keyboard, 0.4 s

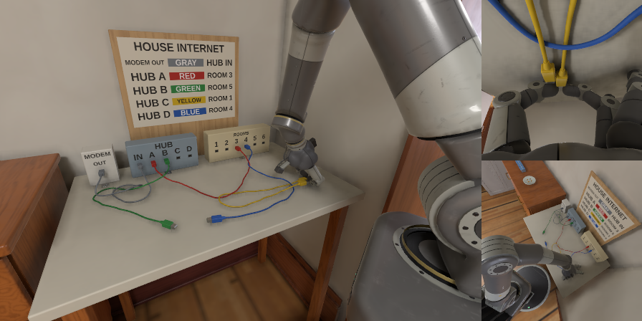R 250 396 711, 40 86 31, -46 -10 88, 5, tips 0 -18 157, 30 118 162, 0 11 157, -30 101 174. Base. Camera 1223, 0 42 91, 100 -1 0

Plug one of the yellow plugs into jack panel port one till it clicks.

> a5 r4 w8 q2 x2 thumb 0 -5 2 index 0 -2 2 middle 0 7 4
